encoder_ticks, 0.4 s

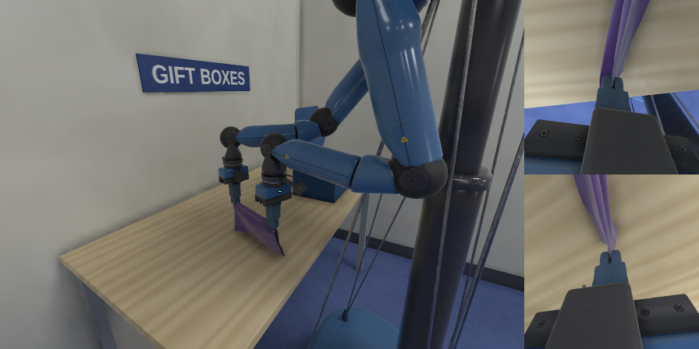R joints -41 33 58 3 -90 -121, 488 148 117, -2 4 -100, 32 95 3, 2. L joints 0 -26 127 -1 -98 -18, 284 217 118, 5 1 -100, -32 -95 -3, 2. Torso joints 797. Base. Camera -65 743 471, 56 -77 -31, -82 -57 -4
1586,2420,2703,2078,1027,677,2,2044,1752,3488,2040,934,1840,2,797,0,0,2048

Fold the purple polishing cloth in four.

1570,2468,2684,2085,1008,696,0,2125,1775,3537,2028,871,1754,0,797,0,0,2048
